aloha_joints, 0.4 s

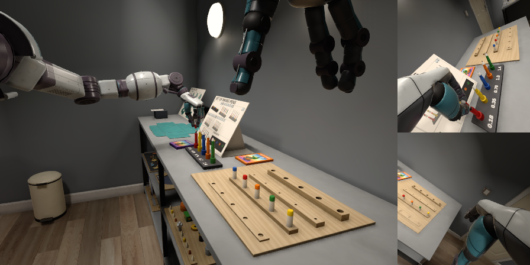R joints 42 108 -4 130 88 -61 43, 546 -408 406, 0 0 -100, 100 0 0, 119, tips 21 -14 152, 30 130 154, 6 130 155. L joints 78 63 -44 69 103 -68 -56, 787 561 151, 6 -4 -100, -66 75 -7, 0, tips 21 -44 153, 24 -70 155, 9 -56 78. Torso joints 463. Base. Camera 323 -657 415, 36 90 -23, 93 -37 -2
[1.355, 1.096, -0.773, 1.198, 1.800, -1.191, -0.972, 0.00, 0.021, -0.044, 0.153, 0.024, -0.070, 0.155, 0.009, -0.056, 0.078, 0.737, 1.891, -0.063, 2.272, 1.538, -1.057, 0.758, 1.00, 0.021, -0.014, 0.152, 0.030, 0.130, 0.154, 0.006, 0.130, 0.155, 0.463, 0.000, 0.000, 0.000]

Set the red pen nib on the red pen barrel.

[1.339, 1.090, -0.770, 1.191, 1.802, -1.179, -0.985, 0.00, 0.024, -0.055, 0.150, 0.027, -0.058, 0.151, 0.009, -0.056, 0.078, 0.738, 1.891, -0.063, 2.273, 1.538, -1.057, 0.759, 1.00, 0.021, -0.014, 0.152, 0.030, 0.130, 0.154, 0.006, 0.130, 0.155, 0.463, 0.000, 0.000, 0.000]
